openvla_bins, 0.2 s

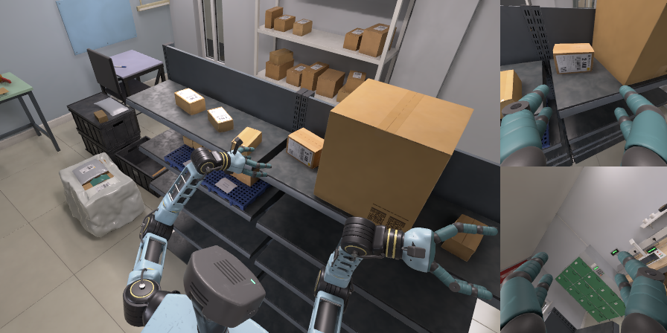R 431 175 575, 89 10 -45, -16 98 -8, 97, tips 19 -57 132, 19 56 132, -19 56 132, -19 -56 132. L 26 -17 1123, 79 0 61, 51 55 -67, 98, tips 19 58 132, 19 -56 132, -19 -56 132, -19 56 132. Base. Camera 1161, 1 -76 -65

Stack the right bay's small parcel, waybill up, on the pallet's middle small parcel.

145 137 162 111 108 115 233 128 128 128 128 128 128 128 128 128 128 128 128 106 116 158 135 113 104 233 128 128 128 128 128 128 128 128 128 128 128 128 128 128 128
